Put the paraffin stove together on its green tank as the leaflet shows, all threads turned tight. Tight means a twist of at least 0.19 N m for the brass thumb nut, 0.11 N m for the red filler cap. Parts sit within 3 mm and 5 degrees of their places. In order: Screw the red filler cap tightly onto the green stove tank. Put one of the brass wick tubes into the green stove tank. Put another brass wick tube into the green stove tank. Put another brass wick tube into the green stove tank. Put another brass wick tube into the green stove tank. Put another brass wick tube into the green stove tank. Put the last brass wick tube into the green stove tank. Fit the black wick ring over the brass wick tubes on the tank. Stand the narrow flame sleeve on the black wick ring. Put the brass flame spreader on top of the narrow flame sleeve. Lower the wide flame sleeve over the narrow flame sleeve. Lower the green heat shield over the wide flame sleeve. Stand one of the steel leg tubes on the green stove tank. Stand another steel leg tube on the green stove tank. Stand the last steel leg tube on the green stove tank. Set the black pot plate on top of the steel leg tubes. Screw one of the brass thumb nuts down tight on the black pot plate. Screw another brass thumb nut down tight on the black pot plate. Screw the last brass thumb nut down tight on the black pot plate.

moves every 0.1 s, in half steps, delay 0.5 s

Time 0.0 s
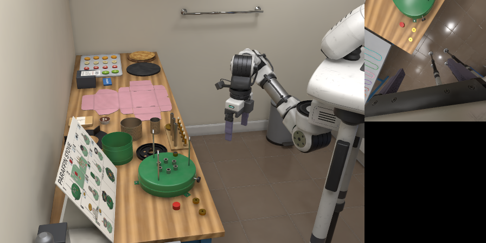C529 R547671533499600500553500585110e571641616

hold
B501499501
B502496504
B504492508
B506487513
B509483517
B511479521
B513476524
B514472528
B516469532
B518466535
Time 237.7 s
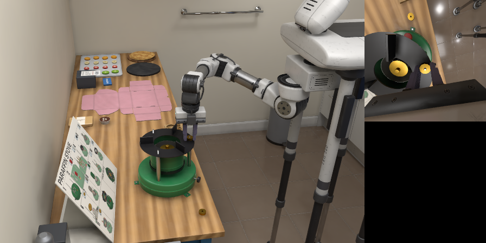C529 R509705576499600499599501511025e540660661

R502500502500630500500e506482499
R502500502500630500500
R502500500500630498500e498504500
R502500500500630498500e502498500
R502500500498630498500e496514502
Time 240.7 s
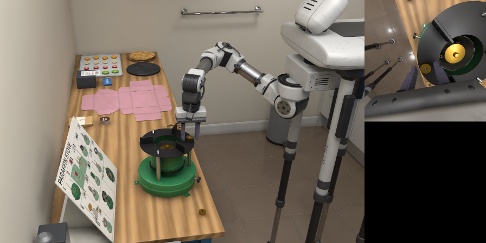C529 R509702576498600499401498484042e545646661

R470512612500510500500e549522557
R475538599500510500500e540530550
R479566579502508500500e527538539
R488594550502504500500
R495610523
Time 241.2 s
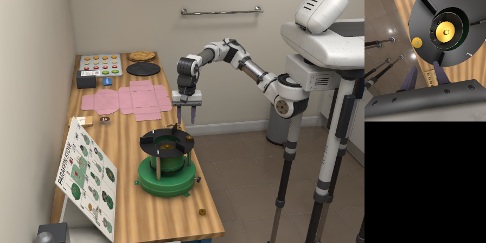C529 R505694593499600499401499489042e552646669

R499618506
R498620500
R500616500
R500608500
R500590500e493550505
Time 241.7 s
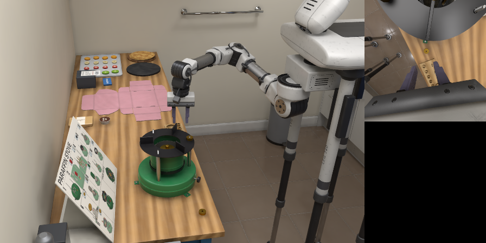C529 R499709613499600499400499495042e560654680

R500566498
R500538498
R500516500
hold
hold
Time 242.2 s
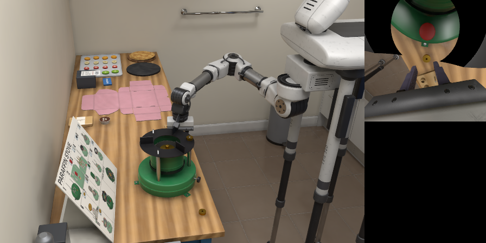C529 R499740613499600500400499495042e558669683

hold
R496514500
R492528501
R494532501
R498524500
R500514500
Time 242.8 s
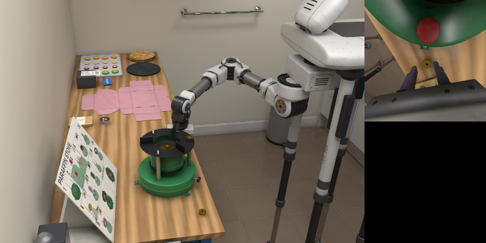C529 R499745613499600500400499495042e557672683

hold
hold
hold
R500498500500502500460
R500500500500502500460
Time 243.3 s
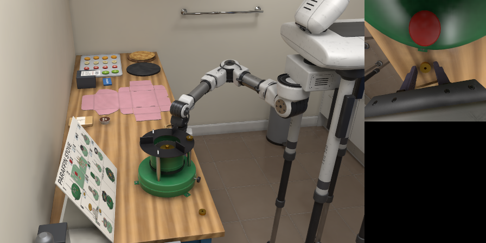C529 R498750613499600500400499495042e556675682

R500500500500500500460
hold
hold
R500500500500500500472
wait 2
R500494504
